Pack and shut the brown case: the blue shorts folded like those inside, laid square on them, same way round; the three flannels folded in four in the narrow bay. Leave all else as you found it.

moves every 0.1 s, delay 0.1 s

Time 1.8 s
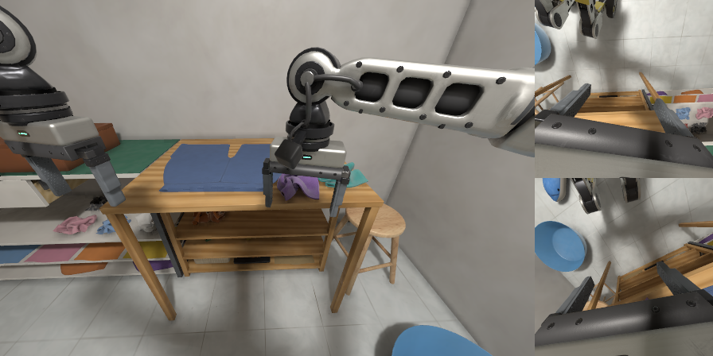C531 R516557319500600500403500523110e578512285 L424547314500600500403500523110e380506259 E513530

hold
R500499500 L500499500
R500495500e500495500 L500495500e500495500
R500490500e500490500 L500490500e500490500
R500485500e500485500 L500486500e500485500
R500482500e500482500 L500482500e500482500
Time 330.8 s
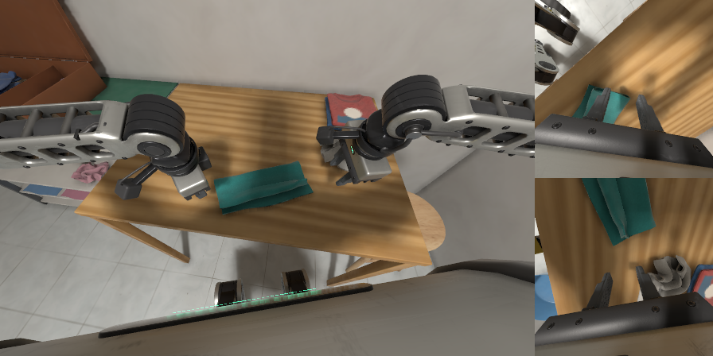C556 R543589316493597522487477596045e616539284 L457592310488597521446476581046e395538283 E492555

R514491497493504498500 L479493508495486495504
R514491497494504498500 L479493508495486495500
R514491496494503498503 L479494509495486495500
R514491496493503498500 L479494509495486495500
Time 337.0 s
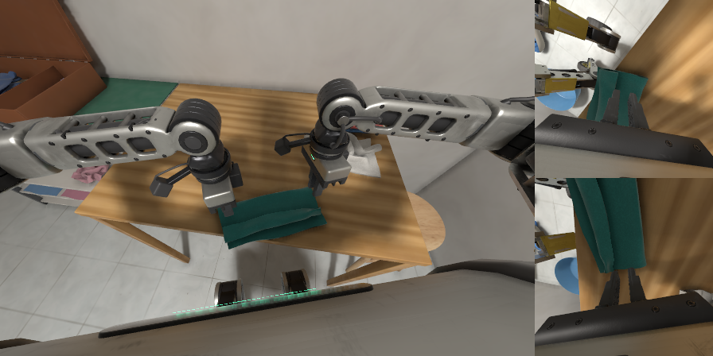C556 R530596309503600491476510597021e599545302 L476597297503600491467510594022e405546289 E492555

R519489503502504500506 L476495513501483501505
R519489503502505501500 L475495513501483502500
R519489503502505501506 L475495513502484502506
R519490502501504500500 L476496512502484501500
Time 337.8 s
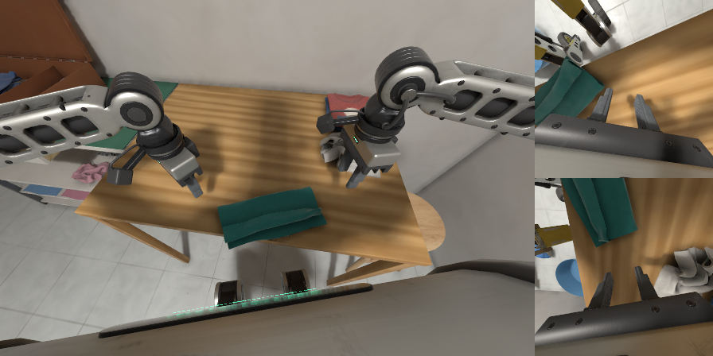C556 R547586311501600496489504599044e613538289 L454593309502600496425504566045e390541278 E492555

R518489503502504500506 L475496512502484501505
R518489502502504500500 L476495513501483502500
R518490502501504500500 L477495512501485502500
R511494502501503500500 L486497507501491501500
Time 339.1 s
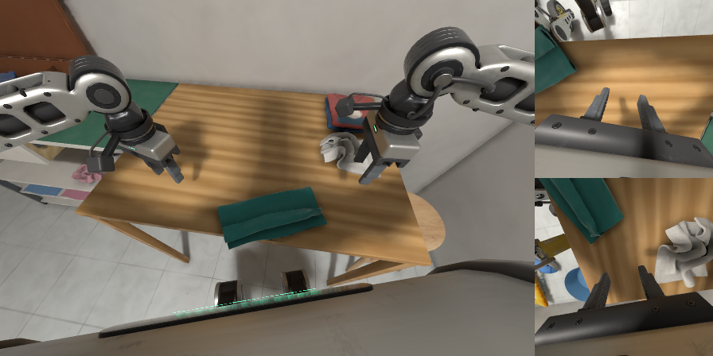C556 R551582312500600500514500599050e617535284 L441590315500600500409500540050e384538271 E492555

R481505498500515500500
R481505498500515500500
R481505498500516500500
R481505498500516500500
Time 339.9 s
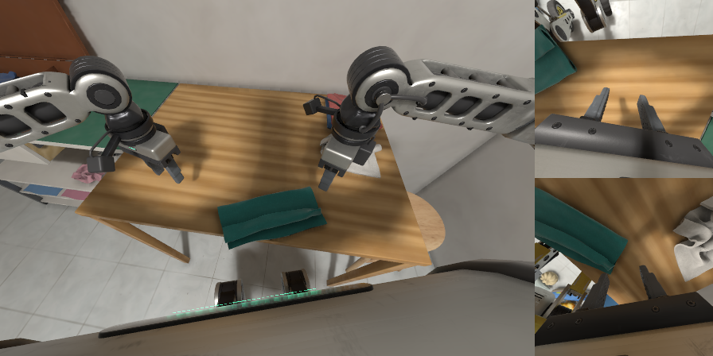C556 R534587310501600500558500581056e605540298 L441590315500600500409500540050e384538271 E492555

R481505498500515500500
R481504498500515500500
R481505498500516500500
R481505498500516500503
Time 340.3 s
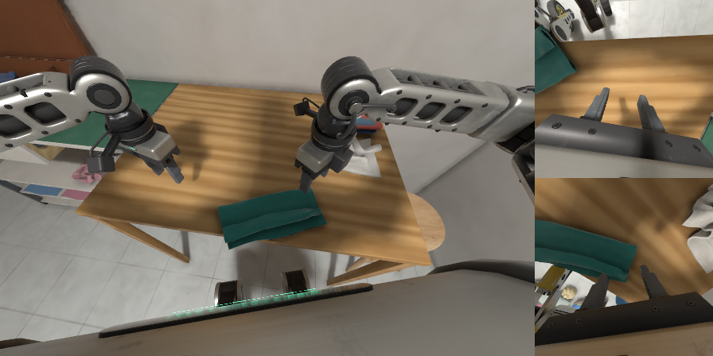C556 R527589310500600499574500567056e597543303 L441590315500600500409500540050e384538271 E492555

R481505498500515500500
R482505498500515500500
R482505498500515500500
R481505498501515501500
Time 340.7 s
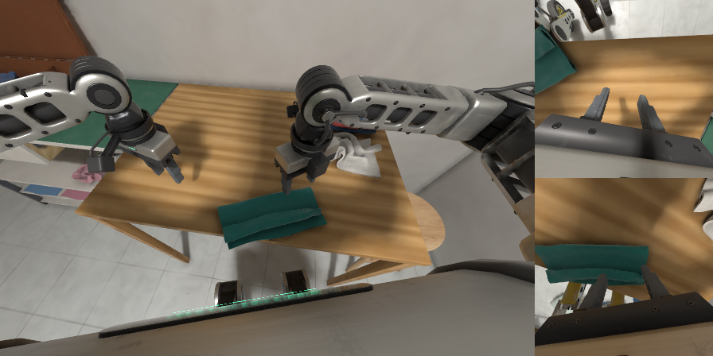C556 R518591309500600499588500548059e589546308 L441590315500600500409500540050e384538271 E492555

R482506498501514501500
R489511498500509500500e490505503
R496516500e497505500
R500519500
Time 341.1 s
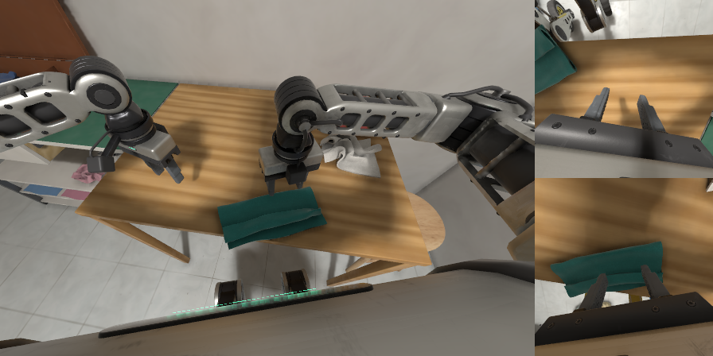C556 R511595308500600500596500527059e582548310 L441590315500600500409500540050e384538271 E492555

R501519500
R500519500
R500519500
R500519500
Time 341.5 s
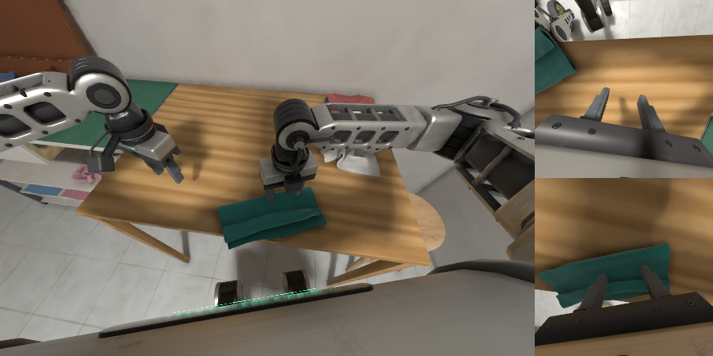C556 R510603308500600500596500526059e582552309 L441590315500600500409500540050e384538271 E492555

R500517500
R500510500
R500503500
hold
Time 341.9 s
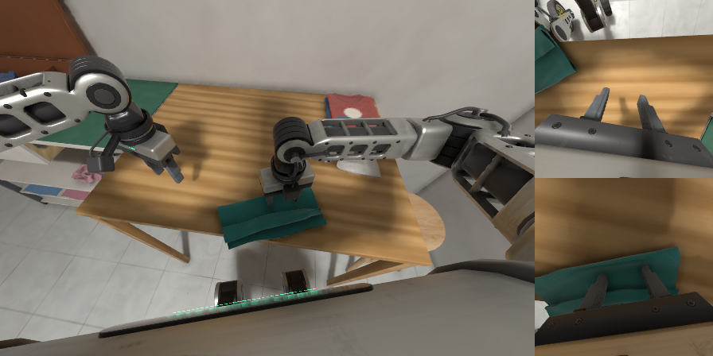C556 R510610308500600500596500526059e582555308 L441590315500600500409500540050e384538271 E492555

hold
hold
hold
R500501500
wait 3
R499500504
R497500510
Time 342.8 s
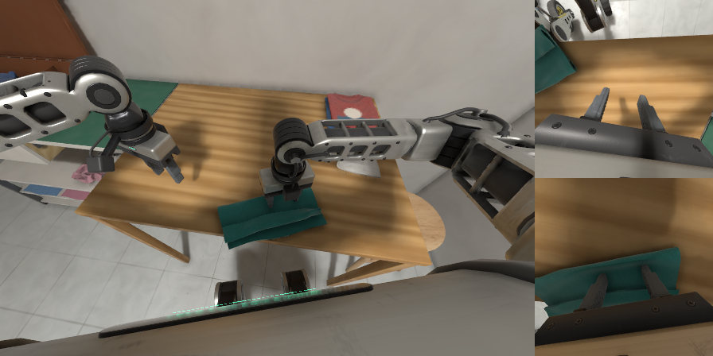C556 R510610308500600500596500527059e583555308 L441590315500600500409500540050e384538271 E492555

R496501515
R496501516
R495500516
R495501516
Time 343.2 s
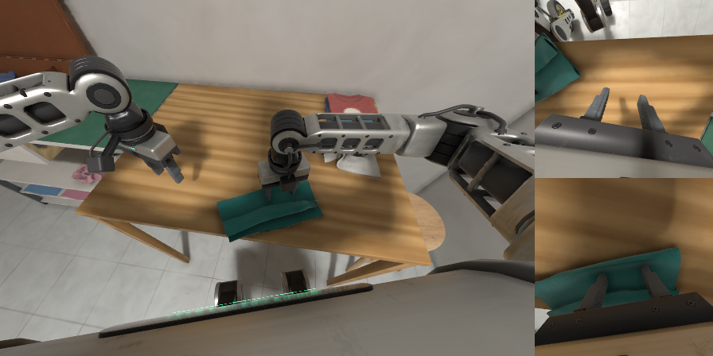C556 R509610314500600500596500527059e581555309 L441590315500600500409500540050e384538271 E492555

R496501516
R496501515
R495501515
R495501516
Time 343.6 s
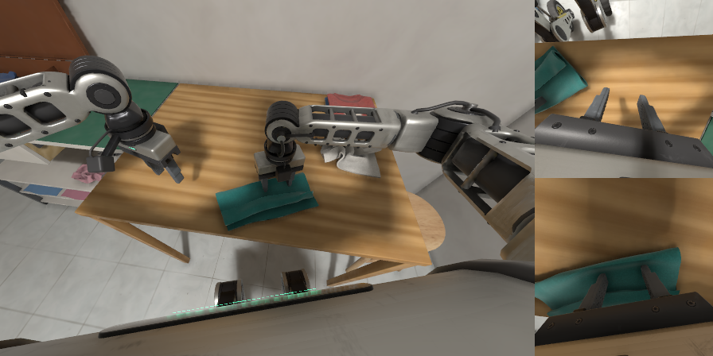C556 R507610321500600499596500527059e578554310 L441590315500600500409500540050e384538271 E492555

R496501516
R496501516
R496501516
R496501516
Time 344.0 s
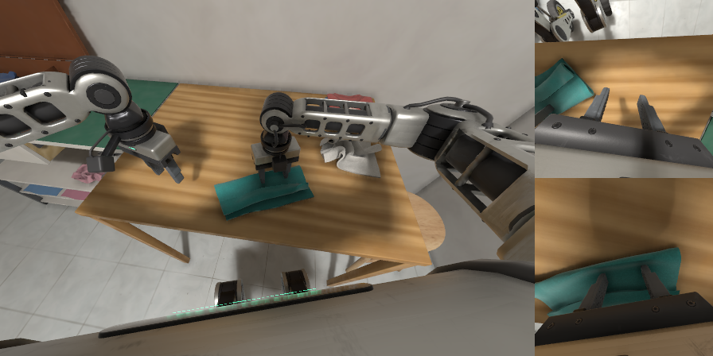C556 R505611328500600499596500527059e575553311 L441590315500600500409500540050e384538271 E492555

R495501516
R495501516
R496501516
R496501516
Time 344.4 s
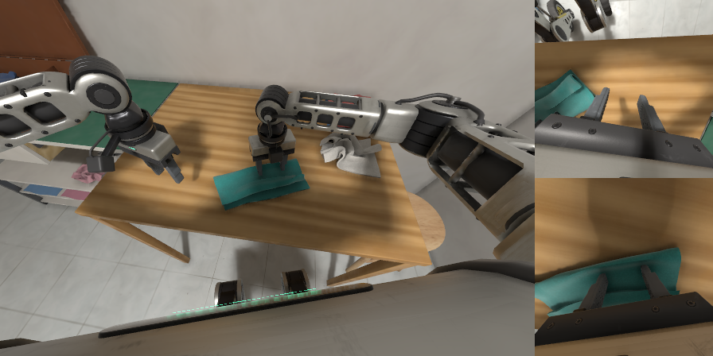C556 R503611334500600499596500527059e572553312 L441590315500600500409500540050e384538271 E492555

R497501512
R498501505
hold
hold
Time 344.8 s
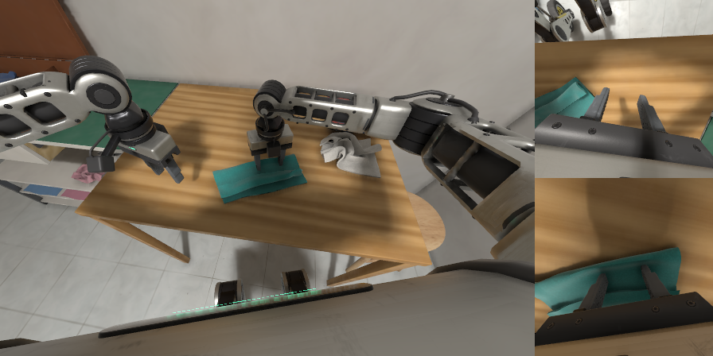C556 R502610339500600499596500527059e569552313 L441590315500600500409500540050e384538271 E492555

R500502500 L509503503501506498492
L517506505503511496484
L520507505503513496500
L520507505503514495492
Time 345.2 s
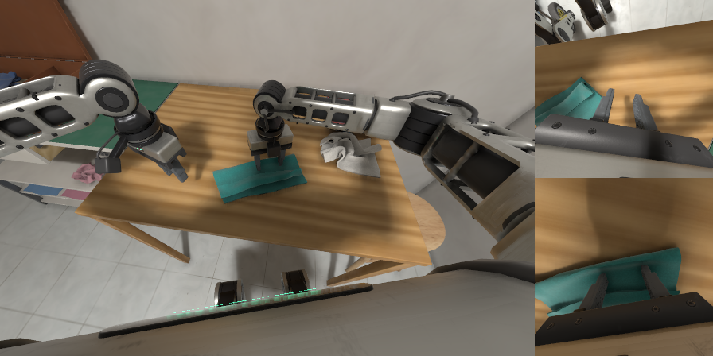C556 R502611339500600500596500527059e569552313 L446592316504600502414502550034e385540273 E492555

L520507506503514495500e506502507
R500502500 L520507506503513495492
L520507506503513495500
L520507505503513495492
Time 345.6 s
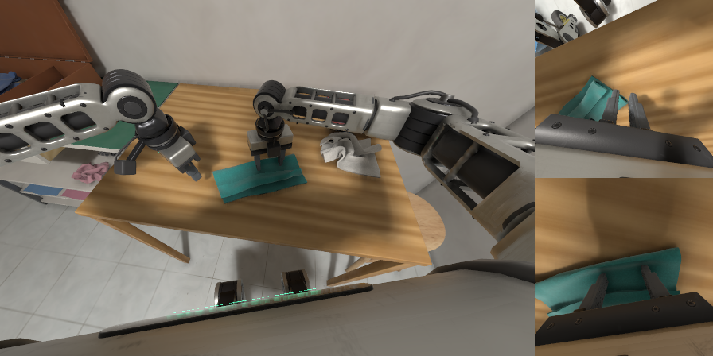C556 R502611339500600500596500527059e569552313 L454594319511599505425505565018e388541276 E492555

L520506505503513496500
L520507505504513496500
L517508506504513496500
R500502500 L514509507504513496497
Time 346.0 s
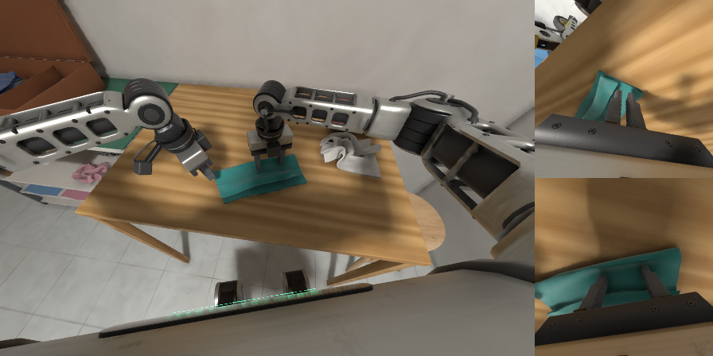C556 R502611339500600500596500527059e569552313 L464598321519598507442506581010e392544279 E492555

L514510508505513496500
L514511507505513497495
L513511507505513497500
L512510507505512497500
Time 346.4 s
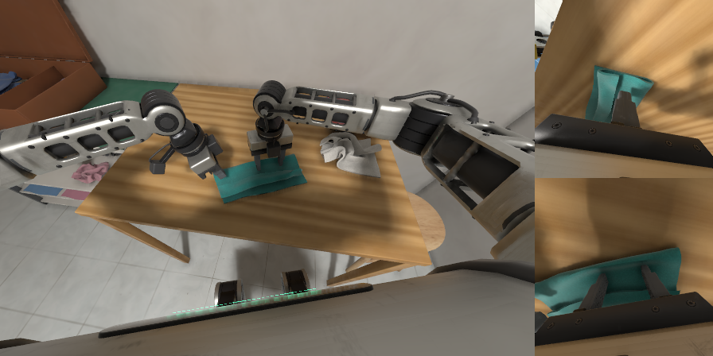C556 R502611339500600500596500527059e569552313 L470603324526596509460502592000e394548281 E492555

L508509504503507498500
L503509501
L500510499500500500500
L500509498
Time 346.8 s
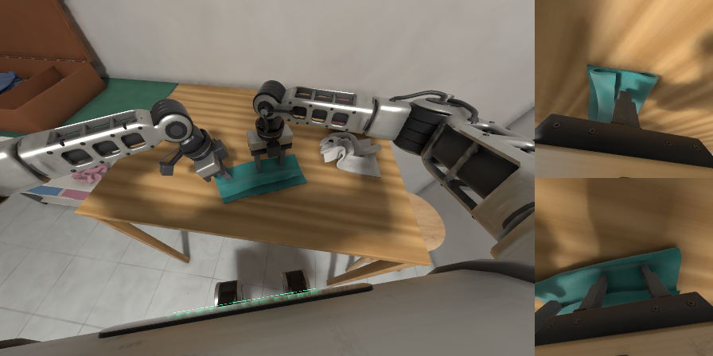C556 R502611339500600500596500527059e569552313 L473607326529595510469500595000e396550281 E492555

L501506494
L502502489
L503500487
L503500487
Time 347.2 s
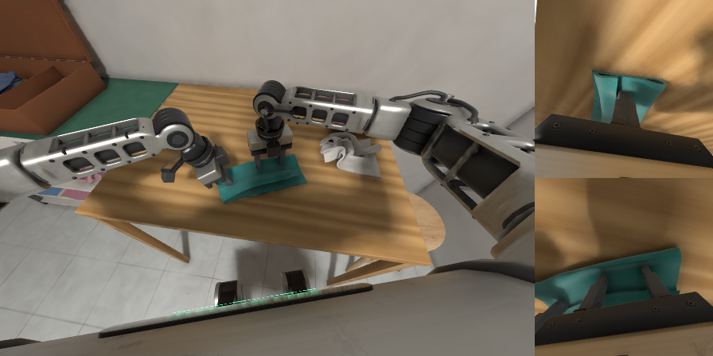C556 R502611339500600500596500527059e569552313 L473609322529595510468500595000e396552280 E492555

L502501488
L502501487
L503500487e497498498
L503500488
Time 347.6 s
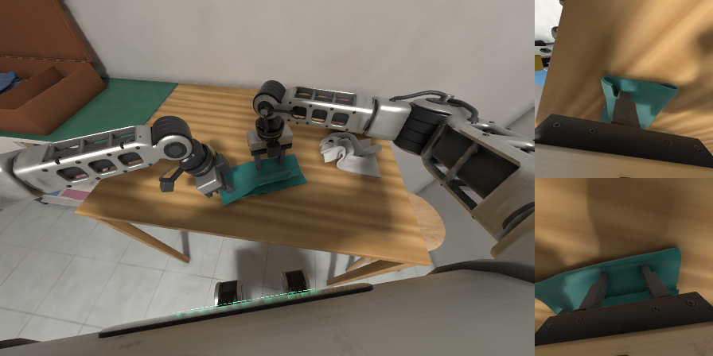C556 R502611339500600500596500527059e569552313 L475609316529595510468500595000e394552279 E492555

L502500488
L502501487
L503501487
L503500487
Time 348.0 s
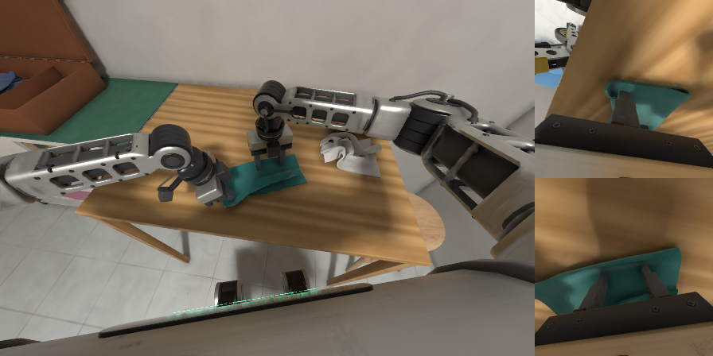C556 R502611339500600500596500527059e569552313 L476609311529595510468500595000e393552278 E492555

L503500487
L502500488
L502500488
L502500489
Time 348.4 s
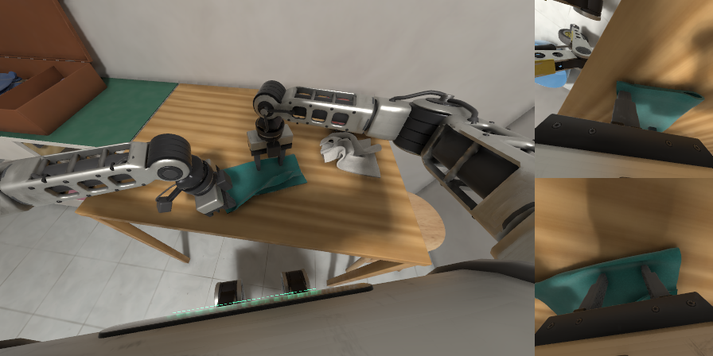C556 R502611339500600500596500527059e569552313 L477609306529595510468500595000e393553277 E492555

L502500489
L501500490
L501500494
hold
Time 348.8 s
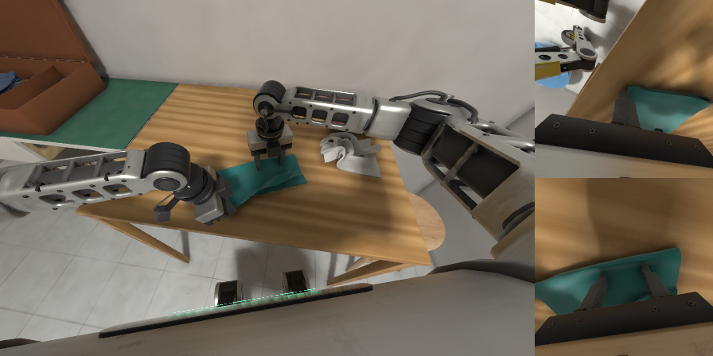C556 R502611339500600500596500527059e569552313 L478609300529595510468500595000e392554276 E492555

hold
hold
L500492503
L500485507
L500489517
